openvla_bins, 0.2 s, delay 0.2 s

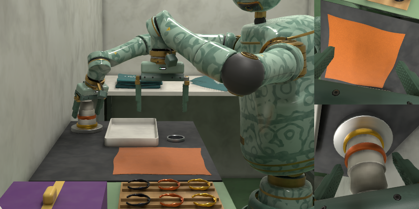R -262 31 1689, -29 83 47, -75 11 -65, 88. L 12 7 1220, -1 98 18, -100 -1 -2, 110. Base. Camera 1207, 1 -98 -18

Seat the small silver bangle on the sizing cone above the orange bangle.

143 107 113 128 128 128 205 128 128 128 128 128 128 255 128 128 128
